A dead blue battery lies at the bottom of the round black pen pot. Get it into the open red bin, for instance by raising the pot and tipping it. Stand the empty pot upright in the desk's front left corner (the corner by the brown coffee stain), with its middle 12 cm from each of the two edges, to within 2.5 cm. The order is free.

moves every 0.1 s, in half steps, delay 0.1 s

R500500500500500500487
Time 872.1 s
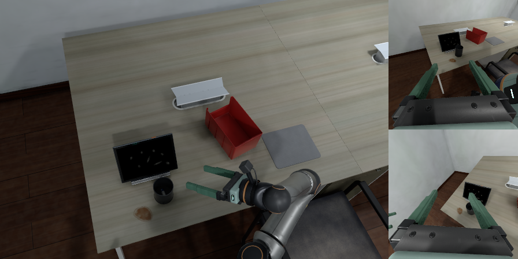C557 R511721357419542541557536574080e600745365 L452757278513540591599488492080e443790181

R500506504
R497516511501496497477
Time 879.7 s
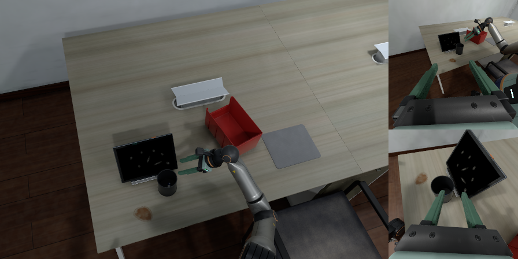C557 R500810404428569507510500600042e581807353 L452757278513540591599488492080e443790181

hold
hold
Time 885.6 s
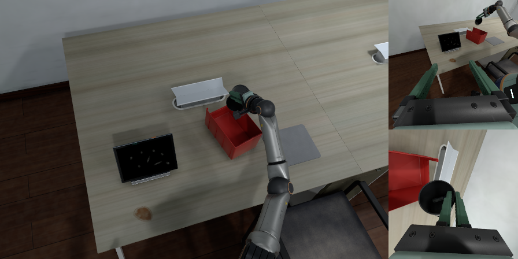C557 R551782476462560570462421547008e588775370 L452757278512540591599488492080e442790181

R500506491529492491500
R499508489533494489500
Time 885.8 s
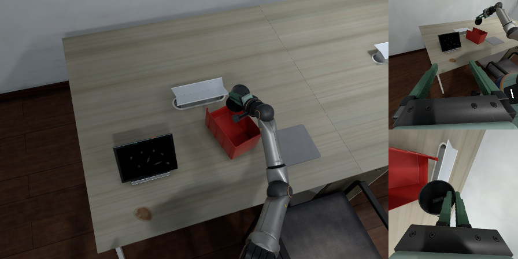C557 R551783475462555574459418540008e588780368 L452757278513540591599488492080e442790181

R497508490534496488500
R498510492533496486500
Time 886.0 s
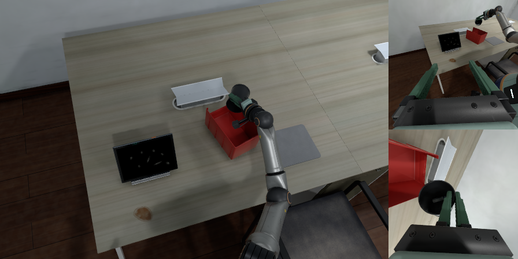C557 R551784474462547579455415529008e589787365 L452757278513540591599488492080e442790181

R498510492531498485500e498550467
R498510492531498485500
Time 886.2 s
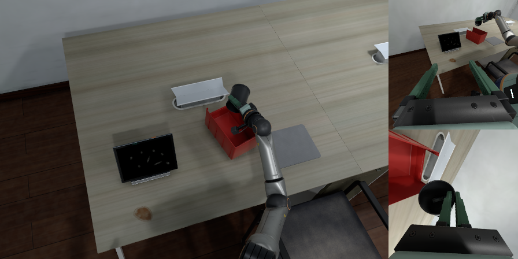C557 R551785473462539584450415517008e590793361 L452757278513540591599488492080e442790181

R497512495532500484500
R500514496532502484500
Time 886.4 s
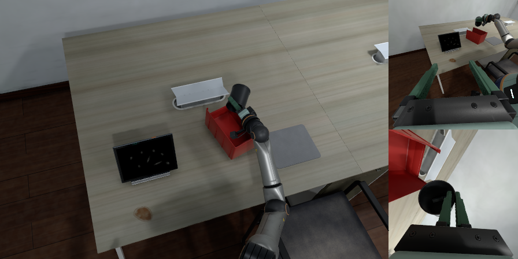C557 R550786473464530588446416506008e589798358 L452757278513540591599488492080e442790181

R498512496532502484500
R499512498530502484500
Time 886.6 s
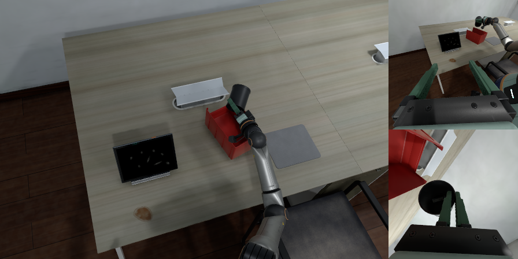C557 R550788472466521591441419496008e589802354 L452757278513540591599488492080e443790181

R499512498527504483500
R500510500519504489500
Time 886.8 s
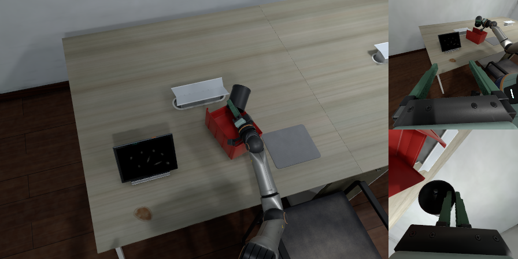C557 R550789472467512594436424487008e589805352 L452757278513540591599488492080e443790181

R497506499512502493500
hold
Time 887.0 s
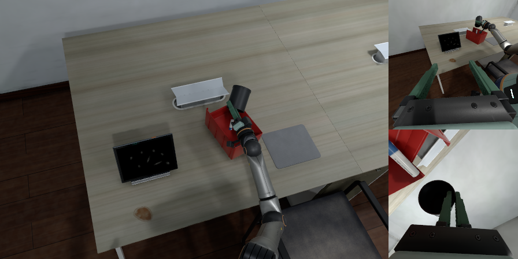C557 R550790472469506595432428482008e588807350 L452757278513540591599488492080e443790181

R500500500
hold
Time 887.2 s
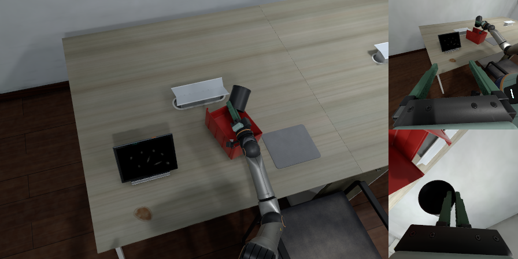C557 R550790472469505595431430481008e588807350 L452757278513540591599488492080e443790181

hold
R495496491496498502500
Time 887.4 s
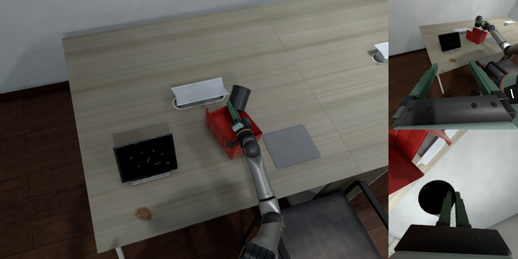C557 R550790472469505595431430481008e588807350 L452757278512540591599488492080e443790181

R489492481491496505500
R480486468485494510500
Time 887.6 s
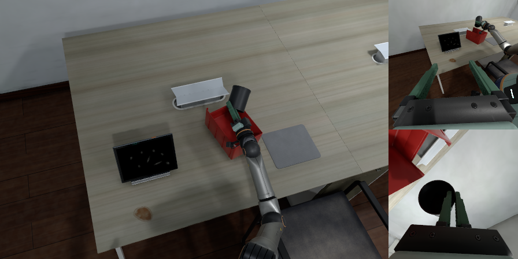C557 R549790471468506595432429481008e588807349 L452757278512540591599488492080e443790181

R471480456479492516500
R465476449473490517500
